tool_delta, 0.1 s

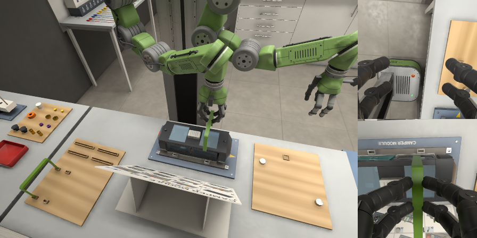R 87 559 508, 0 100 0, 96 0 -28, 8, tips 19 -12 146, 18 13 146, -18 12 146, -18 -12 146. L 500 577 559, 0 100 0, -23 0 -97, 69, tips 18 43 147, 18 -42 146, -18 -42 147, -18 42 146. Base. Camera 776, -5 74 67, 100 6 0

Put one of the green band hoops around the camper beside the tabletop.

R503509512499500500492t500513494i500480491m500481491r500519491 L500500500500500500501t500500500i500500500m500500500r500500500 B500500500
